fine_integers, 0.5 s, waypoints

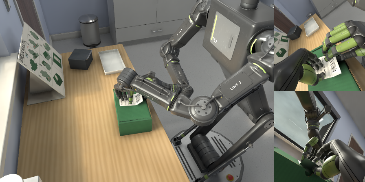R 442 -44 918, 92 -18 -34, 34 -6 94, 28, tips 14 24 125, 21 67 125, 4 67 125, -12 68 122, -27 70 109. L 499 -37 901, -7 6 -100, -2 100 6, 15, tips 15 -32 125, 21 -63 126, 4 -63 126, -13 -62 121, -27 -64 110. Base. Camera 684 717 1641, -21 -72 -66, -96 29 -1
44174,-4450,91769,15675,12938,8970,2775,1422,2428,12471,2098,6689,12543,377,6717,12543,-1242,6758,12152,-2721,6952,10882,49860,-3732,90150,371,-30747,-945,1531,1542,-3226,12461,2118,-6264,12567,365,-6251,12590,-1295,-6153,12128,-2748,-6403,10961,0,0,0

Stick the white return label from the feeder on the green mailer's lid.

44053,-4506,91865,15640,12962,8925,2847,1315,2324,12472,2102,6696,12542,373,6735,12550,-1207,6767,12161,-2738,6874,10890,49823,-3722,89533,364,-30724,-995,1534,1550,-3146,12464,2116,-6088,12498,465,-6251,12590,-1297,-6149,12131,-2738,-6403,10963,-10,15,4
